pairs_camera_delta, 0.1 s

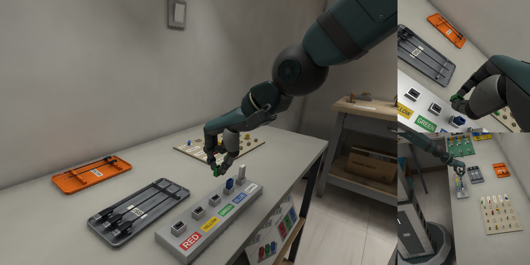R 40 70 462, -7 93 36, -72 -30 63, 0, tips 15 36 123, 16 56 125, 7 44 65. Base. Camera 328, 5 -94 -35

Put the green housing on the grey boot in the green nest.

position x=-1 y=+9 z=+1 rotation rx=-0.5 ry=+0.0 rz=-0.1 grip=+1 thumb thumb_x=+0 thumb_y=+5 thumb_z=-1 index index_x=+1 index_y=-4 index_z=-1 middle middle_x=+0 middle_y=+0 middle_z=+0 | base forward=+0 left=+0 turn_left=+0.0
